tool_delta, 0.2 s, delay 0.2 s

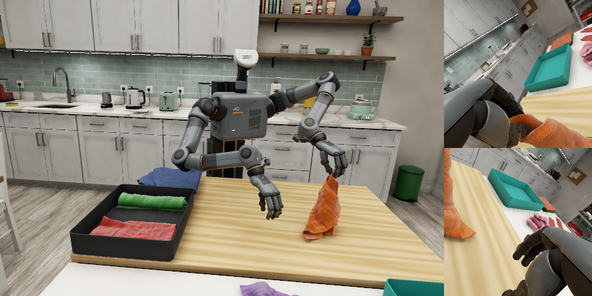R 190 499 909, 4 100 -6, 51 -7 -86, 49, tips 17 14 123, 27 80 124, 6 80 125, -16 80 121. L 444 380 998, 17 96 -23, -56 28 78, 2, tips 18 -41 122, 25 -60 124, 6 -59 125, -13 -55 121. Base. Camera 1388, 1 28 96, 100 -3 0

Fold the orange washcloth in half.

R500500500500500500501t500500500i500500500m500500500r500500500 L500500500500500500498t501488496i499510497m500505498r500501500 B500500500
